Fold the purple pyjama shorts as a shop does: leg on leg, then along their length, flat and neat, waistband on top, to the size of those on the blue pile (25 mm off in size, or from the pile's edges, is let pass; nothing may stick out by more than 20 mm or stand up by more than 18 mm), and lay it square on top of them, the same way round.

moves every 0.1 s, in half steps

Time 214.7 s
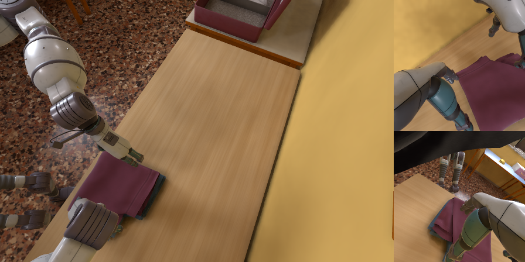C566 R429684247517598492411519543119t521486652i530630653m506630655e389626151 L435684303483598507410481540119t521514652i530370654m505370654e358619407

R529526458 L532524455501498503500
R530530456498498499500 L533528453501500503500
R529532458 L534528451501500503500
R526532465501498498500 L531530457503500503500
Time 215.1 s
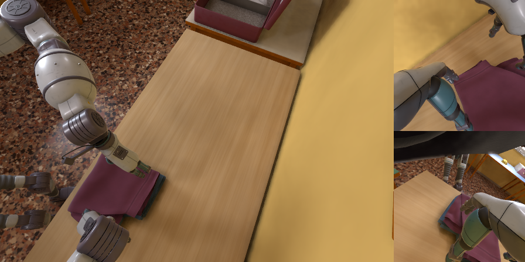C566 R435690239517598492411519541119t521486652i530630653m506630655e387628149 L441689294480598508410478539119t521514652i530370654m505370654e367621397

R518536473 L525536467503500503500
R511538485e497508497 L515538480501500503500e516512477
R504538495 L508538492
R499534502 L503536499
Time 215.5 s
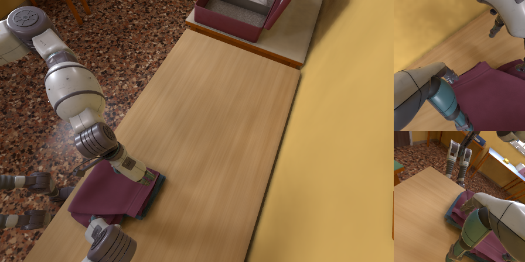C566 R438697235517598493411519541119t521486652i530630653m506630655e386631148 L445696289478597510411476539119t521514652i530370654m505370654e371624391

R497534501 L499536502
R500528500 L500530500
R500520500 L500522500
R500510500 L500512500
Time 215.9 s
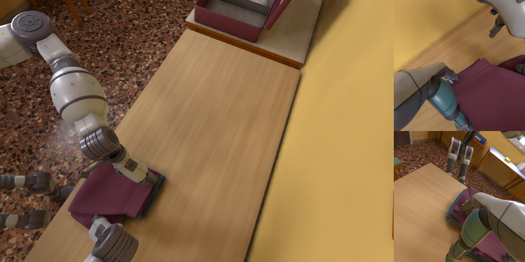C566 R438703235517598492411519541119t521486652i530630653m506630655e386633148 L445702289478597509411476539119t521514652i530370654m505370654e371628391

R500504500
hold
hold
hold
L500504500m501499500
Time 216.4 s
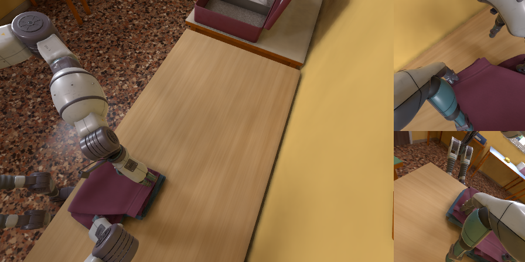C566 R438703235517598493411519541119t521486652i530630653m506630655e386634148 L445702289478597509411476539119t521514652i530370654m505370654e371628391

R500504500
R501504498m500501500 L502504501
R502504496
R501504492 L504504500
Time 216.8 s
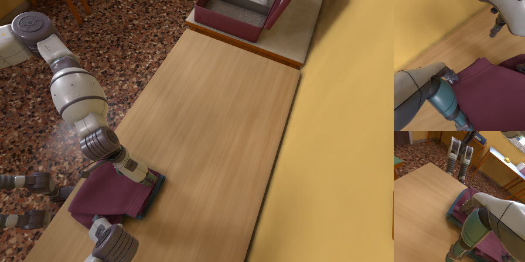C566 R438703235517598493411519541119t521486652i530630653m506630655e386634148 L445703289478597509411477539119t521514652i530370654m506370654e371628391

R501504492
R500504489m501500500 L504502500
R500504489 L504502500m499498500
R501504487m501499500 L506502501
